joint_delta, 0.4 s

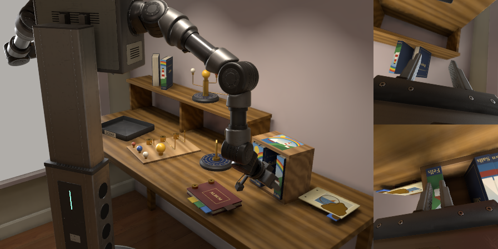R joints -42 63 -52 72 52 -17 105, 90 -711 69, 57 -46 -69, 63 78 0, 16. L joints 33 52 -44 122 -44 -49 91, 551 257 324, 73 -24 -64, 32 95 0, 59. Torso joints 929. Base. Camera -1219 -858 788, 88 33 -35, 35 -93 0

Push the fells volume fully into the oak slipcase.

R489498499511517494489500 B500500500
